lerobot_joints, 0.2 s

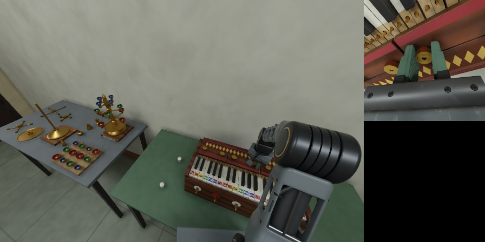R joints 25 25 108 0 47 -167, 452 -185 193, 0 0 -100, 61 79 0, 23. Torso joints 472. Base. Camera 26 171 792, 78 4 -62, 5 -100 0
{"j1.pos": 25.3, "j2.pos": 24.8, "j3.pos": 108.4, "j4.pos": -0.1, "j5.pos": 47.0, "j6.pos": -167.4, "grip.pos": 25, "t1.pos": 472.0, "forward.pos": 0.0, "left.pos": 0.0, "turn_left.pos": 0.0}

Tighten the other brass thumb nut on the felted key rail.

{"j1.pos": 25.3, "j2.pos": 24.8, "j3.pos": 108.4, "j4.pos": -0.1, "j5.pos": 47.0, "j6.pos": -161.1, "grip.pos": 18, "t1.pos": 472.0, "forward.pos": -0.1, "left.pos": 0.0, "turn_left.pos": 0.0}
